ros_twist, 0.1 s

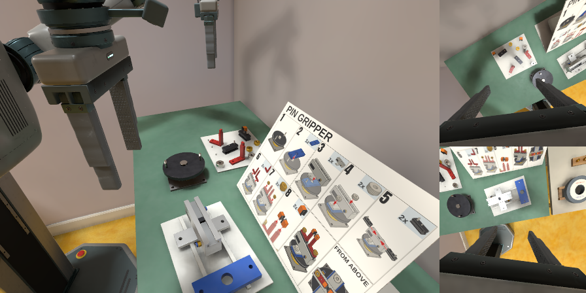R 504 -186 311, 0 0 -100, 1 -100 0, 86. L 618 330 340, 0 0 -100, 0 -100 0, 128. Base. Camera 666 -472 519, -4 84 -55, 100 2 -3

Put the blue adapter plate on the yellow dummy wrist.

right_twist: {linear: {x: 0.162, y: -0.032, z: -0.134}, angular: {x: -0.01, y: -0.07, z: 0.34}}
right_gripper: {position: 0.064}
left_twist: {linear: {x: 0.000, y: 0.000, z: 0.000}, angular: {x: 0.00, y: 0.00, z: 0.00}}
left_gripper: {position: 0.128}
cmd_vel: {linear: {x: 0.000, y: 0.000}, angular: {z: 0.00}}
